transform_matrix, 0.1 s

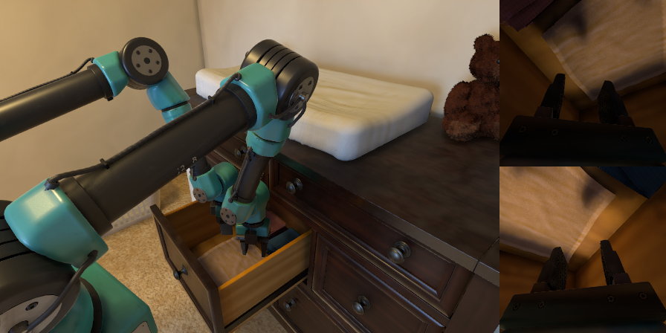R 530 -165 120, -8 -7 -99, 41 -91 3, 48. L 565 -26 119, -4 -4 -100, -81 -58 6, 48. Camera 26 -558 805, 67 53 -52, 59 -80 -5
right matrix: 0.906 0.415 -0.079 0.530 0.410 -0.909 -0.070 -0.165 -0.101 0.031 -0.994 0.120; gripper: 0.048
left matrix: 0.580 -0.813 -0.044 0.565 -0.814 -0.579 -0.040 -0.026 0.007 0.059 -0.998 0.119; gripper: 0.048

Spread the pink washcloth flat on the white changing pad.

right matrix: 0.900 0.429 -0.073 0.542 0.426 -0.903 -0.054 -0.169 -0.089 0.018 -0.996 0.080
left matrix: 0.553 -0.833 -0.023 0.583 -0.833 -0.552 -0.027 -0.029 0.010 0.033 -0.999 0.077
